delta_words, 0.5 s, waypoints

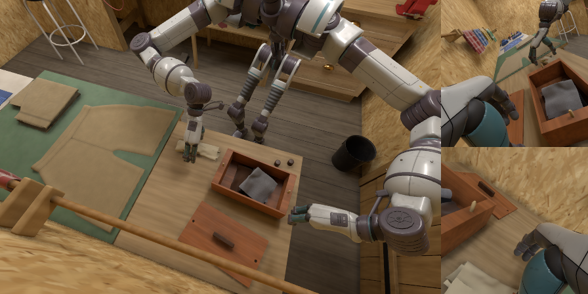R -92 828 449, -2 100 -4, -30 -4 -95, 105, tips 21 -5 153, 30 120 155, 6 120 155. L 289 701 117, -16 99 5, 96 17 -21, 44, tips 21 -26 153, 30 -90 155, 6 -90 154. Camera 1690, 2 88 48, 100 -2 0

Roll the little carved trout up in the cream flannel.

R left 4 up 3 near 14 tipnear 1 tipleft 1 close 1t500500500i500500500m500500500 L right 0 close 1t500500500i500500500m500500500
